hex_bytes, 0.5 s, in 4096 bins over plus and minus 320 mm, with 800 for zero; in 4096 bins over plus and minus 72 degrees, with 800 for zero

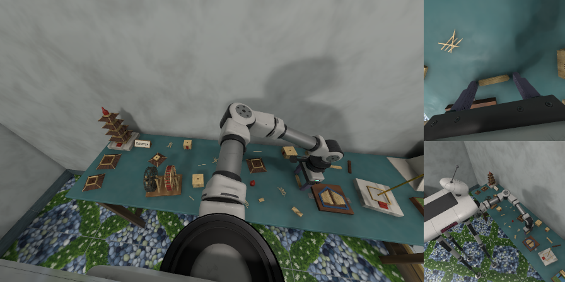R 419 622 317, -1 100 1, 9 -1 100, 78. Base. Camera 638, 0 74 67, 100 0 0

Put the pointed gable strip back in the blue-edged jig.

8108018008008007F24A1800800800
